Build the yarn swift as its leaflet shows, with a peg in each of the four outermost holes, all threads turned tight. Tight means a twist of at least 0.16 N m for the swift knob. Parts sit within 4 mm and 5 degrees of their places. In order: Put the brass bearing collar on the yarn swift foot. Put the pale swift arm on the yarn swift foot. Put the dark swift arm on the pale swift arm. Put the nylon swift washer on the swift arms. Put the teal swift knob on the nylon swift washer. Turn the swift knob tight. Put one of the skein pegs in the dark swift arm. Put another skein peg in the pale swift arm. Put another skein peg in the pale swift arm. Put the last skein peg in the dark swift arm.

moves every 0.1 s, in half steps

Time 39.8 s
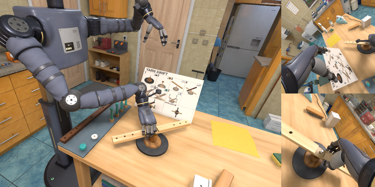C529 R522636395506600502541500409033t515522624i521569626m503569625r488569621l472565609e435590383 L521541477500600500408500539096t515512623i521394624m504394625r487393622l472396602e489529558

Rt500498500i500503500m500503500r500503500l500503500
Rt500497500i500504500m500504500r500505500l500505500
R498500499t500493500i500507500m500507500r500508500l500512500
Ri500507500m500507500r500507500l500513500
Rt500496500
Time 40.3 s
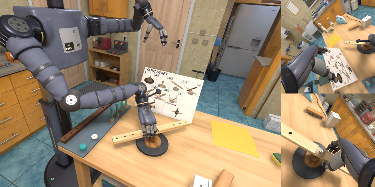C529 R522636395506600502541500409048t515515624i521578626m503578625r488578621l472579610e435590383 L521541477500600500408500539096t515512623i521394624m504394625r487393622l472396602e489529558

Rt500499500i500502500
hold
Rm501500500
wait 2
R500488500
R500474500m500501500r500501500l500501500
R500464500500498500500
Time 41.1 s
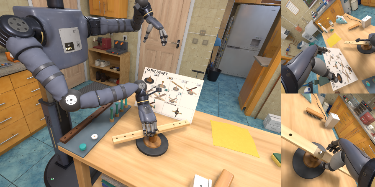C529 R522632395506600502541500409049t515515624i521579626m504579625r488579621l472581609e435589382 L521541477500600500408500539096t515512623i521394624m504394625r487393622l472396602e489529558

R493462502498496499500e503490484
R471472512497490501500r500501500
R445488522497482501500
R423504532499478502500
R409512536499478502500
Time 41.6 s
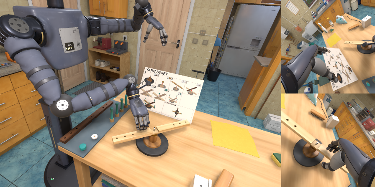C529 R509628401505600501553499416050t515515624i521579626m504580625r487580621l472581609e429592376 L522541477500600500408500539096t515512623i521394624m504394625r487393622l472396602e489529559

R405516537499478502500e439530468
R407520536499476502500e439524468
R407524536499476504500e439520473
R405524535499476504500e439518475
R406526533499476502500e438516476
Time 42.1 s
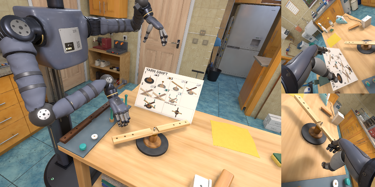C529 R483634410503600501571498430050t515515624i521579626m504580625r487580621l472581609e412599368 L522542477500600500408500539096t515512623i521394624m504394625r487393622l472396602e489529559

R408526534499476502500e440512479
R408526534499478502500e443508482
R406526533499478502500e445506483
R406526533499478502500e446506485
R408526534499480502500e447504488
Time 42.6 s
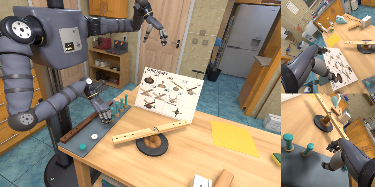C529 R457641419502600501584499446050t515515624i521579626m504580625r487580621l472581609e396602363 L521541477500600500408500539096t515512623i521394624m504394625r487393622l472396602e489529559

R406524533499480504500e450502493
R408524534499482504500e451502495
R413524531499484502500e454504498
R424522529499488502500e461504498
R445514521500492500500
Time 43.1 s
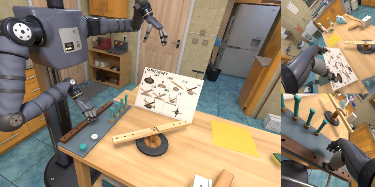C529 R434647427500600500591499459050t515515624i521579626m504580625r487580621l472581609e383602362 L521541477500600500408500539096t515512623i521394624m504394625r487393622l472396602e489529559

R467508513500496500500
R484504505
hold
hold
hold
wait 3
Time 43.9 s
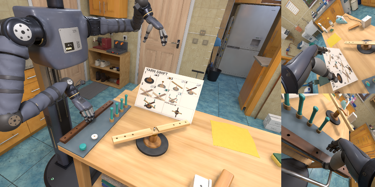C529 R431647428500600500592499460050t515515624i521579626m504580625r487580621l472581609e380603362 L521541477500600500408500539096t515512623i521394624m504394625r487393622l472396602e489529559

R500508500
R501516498
R500524500
R500526500
R500522500
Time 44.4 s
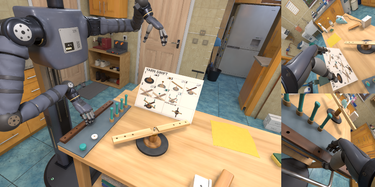C529 R431653428500600500592500460050t515515624i521579626m504580625r487580621l472581609e380603362 L521541477500600500408500539096t515512623i521394624m504394625r487393622l472396602e489529559

R500516500t500504500i500495500m500495500r500496500l500497500
R500510500t500505500i500494500r500495500l500496500
Rt500505500i500494500m500495500r500495500
Rt500504500i500494500m500495500r500495500l500496500
Rt500504500i500494500m500495500r500495500l500496500
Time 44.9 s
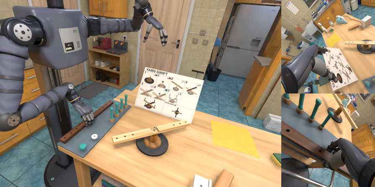C529 R431655428500600500592500460037t515520624i521571626m504573626r488573621l472576609e379603363 L521541477500600500408500539096t515512623i521394624m504394625r487393622l472396602e489529559

Rt500504500i500494500m500495500r500495500l500496500
Rt500501500i500498500m500495500r500495500l501495500
Rt500499500m500495500r500495500l501495500
Rt500505499i500494499m500499499r500493500l500492500
Rt501518496i500489497m500497498r500498500l500493500
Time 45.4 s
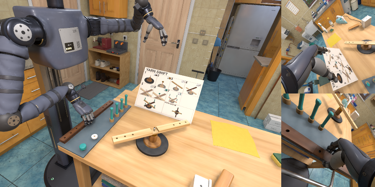C529 R431654428500600500592499460033t515520624i521568626m504568625r487567622l472568610e379603363 L521541477500600500408500539096t515512623i521394624m504394625r487393622l472396602e489529559

Rt502529492i500485496m500495498r500498499
Rt503531490i499484495m500494498r500496499
R500500500t503530491m500494498r500496499l500499500
R500498500i499483495m500493498
R500488500
R503476497502498501500e509494490
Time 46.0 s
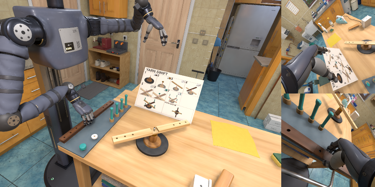C529 R431654428500600500592499460030t515522624i521567626m504568625r487567622l472564609e379603363 L521541477500600500408500539096t515512623i521394624m504394625r487393622l472396602e489529559

R514464490503486503500
R529454480503474505500
R548450467503468505500
R562450457505466506500e541444431
R566450451505464504500t500529491m500494498r501496499e539432428
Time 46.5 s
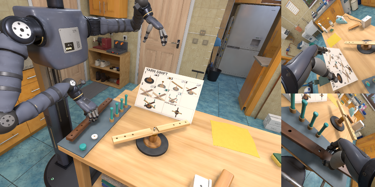C529 R441642422496600502598504482030t516522624i521568626m504568625r487567622l472564609e387594350 L521541477500600500408500539096t515512623i521394624m504394625r487393622l472396602e489529559

R566448451504464501500e534428433
R565448453503464499500e527426441
R567450454503464499500e523426448
R571454455503464499500e523426455
R577458455503464497500
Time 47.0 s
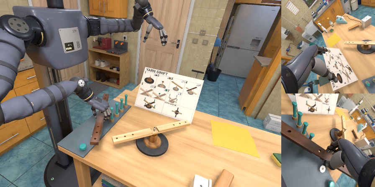C529 R459629409495600502598505517030t516522624i521568626m504568625r488567622l472564609e395574335 L521541477500600500408500539096t515512623i521394624m504394625r487393622l472396602e489529559

R585466455505466497500
R593474456505470497500
R597482457503480499500
R598490462503488499500
R599494464
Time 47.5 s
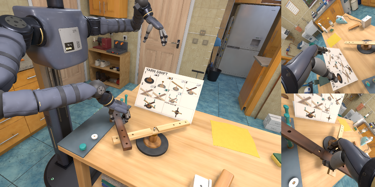C529 R482623399496600503592503539030t516522624i521568626m504568625r488567622l472564609e406563332 L521541477500600500408500539096t515512623i521394624m504394625r487393622l472396602e489529559

R599498464501498498500e555490517
R599500464501500496500e558492522
R597500465e557494526
R592500468e556496530
R582502471e551496531
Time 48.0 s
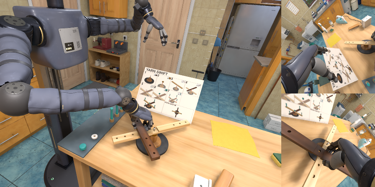C529 R512623388497600505591501540030t516522624i521568626m504568625r488567622l472564609e422561339 L522541477500600500408500539096t515512623i521394624m504394625r487393622l472396602e489529559

R559500479499500497500
R533500487
R514498494
hold
hold
